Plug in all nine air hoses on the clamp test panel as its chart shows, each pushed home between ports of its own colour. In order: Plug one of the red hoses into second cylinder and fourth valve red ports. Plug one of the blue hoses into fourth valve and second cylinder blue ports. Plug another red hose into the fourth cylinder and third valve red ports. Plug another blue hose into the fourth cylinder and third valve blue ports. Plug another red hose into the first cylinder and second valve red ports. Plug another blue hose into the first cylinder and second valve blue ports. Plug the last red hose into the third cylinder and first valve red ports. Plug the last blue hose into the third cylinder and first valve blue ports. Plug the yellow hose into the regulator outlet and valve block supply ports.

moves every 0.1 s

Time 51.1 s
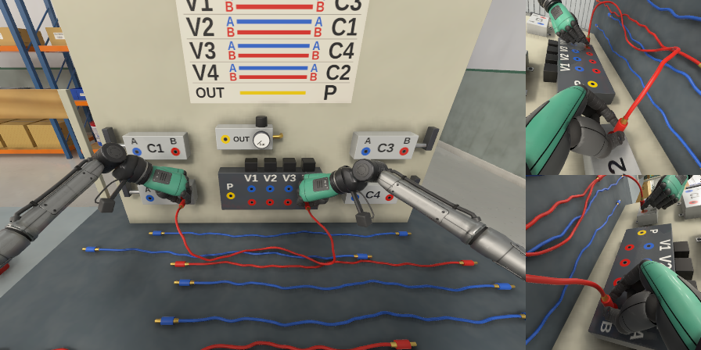C527 R532596384502580560400498505001t515537624i516559625m507545562r489544556l478542551e593563284 L441593384501584554400499504000t516463624i516441626m506455563r490456555l477458551e404565282 E500522

L499500495
L499500496t504467483i506534482
L500500498t504474489i505527488m500500499l501500500
Lt504482493i503519492l501500499
Lt504483494i503518493
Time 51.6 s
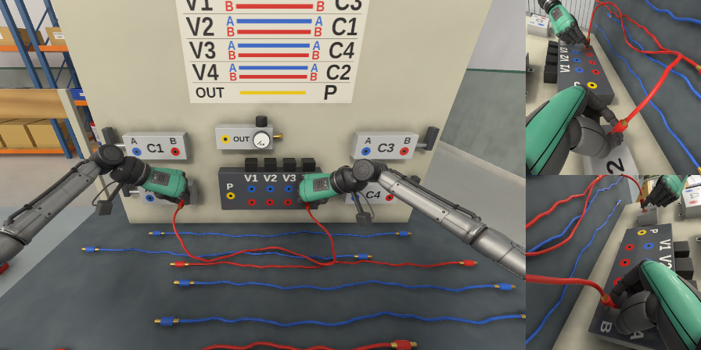C527 R532596384502580560400498505000t515537624i516559626m507545562r489544556l478542551e593563284 L441593382501584555400499503001t513463624i516441626m506455562r490456555l478458550e402566280 E500522

hold
L500499500500499500500l500500501
L500498500499494500500
L499498501498489500500
L499498503498492500500
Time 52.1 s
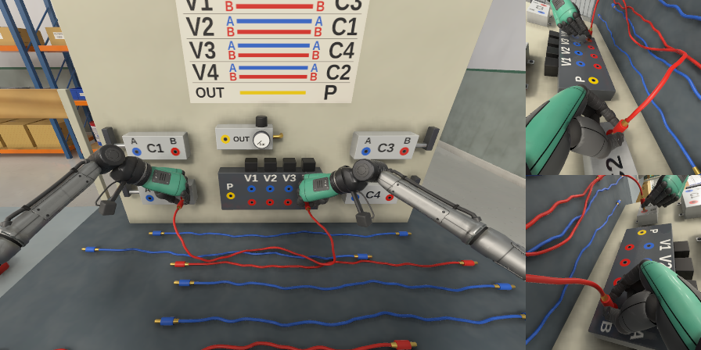C527 R532596384502580560400498505000t515537624i516559626m507545562r489544556l478542551e593563283 L440592382496585553400499493001t514464624i517441626m506455562r490456555l477458551e401566279 E500522

L500499504
L501499505
L500500505
hold
hold
